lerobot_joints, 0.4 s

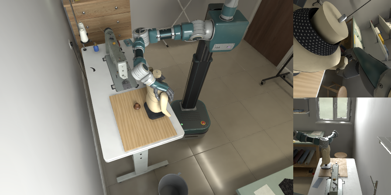R joints -33 82 36 95 126 -80 -103, 413 -408 287, 31 9 -95, -7 99 7, 45, tips 19 28 125, 24 86 127, 4 90 125, -13 91 122, -28 92 108. Torso joints 756. Base. Camera 1059 -548 1102, -63 5 -78, 7 100 1
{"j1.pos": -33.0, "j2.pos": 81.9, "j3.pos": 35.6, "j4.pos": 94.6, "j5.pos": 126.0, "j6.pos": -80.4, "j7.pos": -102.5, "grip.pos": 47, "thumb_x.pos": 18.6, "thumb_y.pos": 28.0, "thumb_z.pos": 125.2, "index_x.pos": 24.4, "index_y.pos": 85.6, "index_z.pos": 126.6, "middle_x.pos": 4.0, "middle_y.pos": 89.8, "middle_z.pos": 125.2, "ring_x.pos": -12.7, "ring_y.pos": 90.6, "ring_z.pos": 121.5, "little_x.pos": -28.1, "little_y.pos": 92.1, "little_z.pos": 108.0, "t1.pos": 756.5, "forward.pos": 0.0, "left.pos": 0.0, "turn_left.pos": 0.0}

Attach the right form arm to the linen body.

{"j1.pos": -33.0, "j2.pos": 81.9, "j3.pos": 35.7, "j4.pos": 94.6, "j5.pos": 126.1, "j6.pos": -80.4, "j7.pos": -102.5, "grip.pos": 49, "thumb_x.pos": 18.6, "thumb_y.pos": 27.0, "thumb_z.pos": 125.2, "index_x.pos": 24.4, "index_y.pos": 86.6, "index_z.pos": 126.6, "middle_x.pos": 4.0, "middle_y.pos": 91.3, "middle_z.pos": 125.2, "ring_x.pos": -12.7, "ring_y.pos": 92.1, "ring_z.pos": 121.5, "little_x.pos": -28.1, "little_y.pos": 93.6, "little_z.pos": 107.5, "t1.pos": 756.5, "forward.pos": 0.2, "left.pos": 0.1, "turn_left.pos": 0.0}
